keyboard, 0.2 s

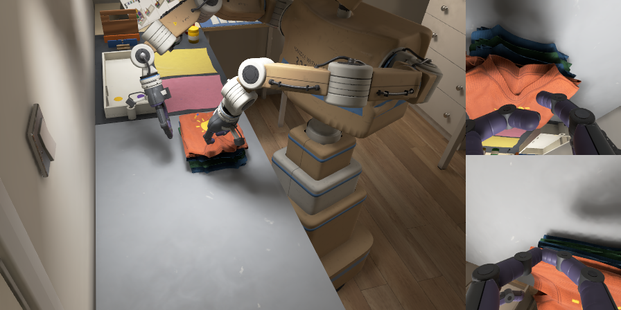R -163 707 922, 32 87 -38, -7 42 91, 0, tips 0 -7 142, 0 3 143. L -35 696 888, -29 88 37, -79 0 -61, 0, tips 0 0 146, 0 -11 108. Base. Camera 1584, 2 65 76, 100 -4 0

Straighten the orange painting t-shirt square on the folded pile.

R> f6 s2 k1 q1 thumb 0 -12 7 index 0 17 13 L> a5 f1 w4 q2
